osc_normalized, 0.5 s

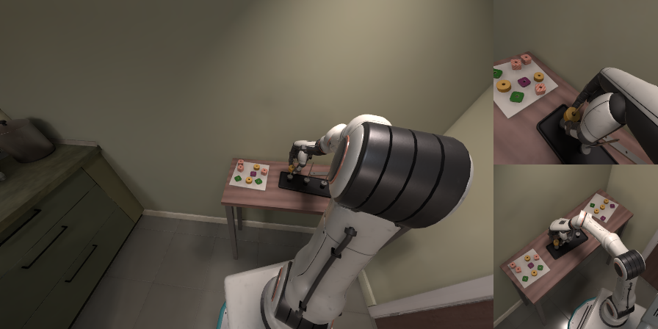R 547 -211 113, 1 18 -98, 100 -5 0, 16, tips 22 41 176, 22 93 177, 9 64 89, -14 61 79, -31 60 72. Base. Camera 21 138 683, 71 -15 -68, -21 -98 0

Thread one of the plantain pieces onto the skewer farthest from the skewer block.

[0.004, -0.001, -0.250, 0.000, 0.000, 0.000, 0.99, 0.000, 0.000, 0.000, 0.000, 0.000, 0.000, 0.000, 0.000, 0.000, 0.000, 0.000, 0.000, 0.000, 0.000, 0.000, 0.000, 0.000, 0.000]
